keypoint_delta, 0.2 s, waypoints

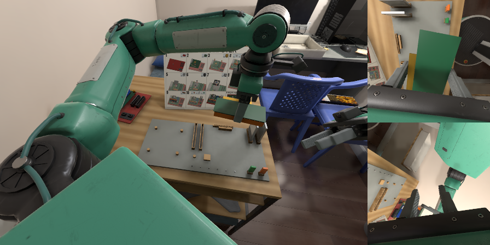R 307 310 218, -92 30 -25, -10 -80 -59, 39. L 162 315 346, -1 100 1, -32 0 -95, 75. Base. Head 40 47. Camera 573, 0 73 68, 100 0 0

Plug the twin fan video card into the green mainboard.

R490519507486475531483463553 L500499500503501509497501490 B500500500
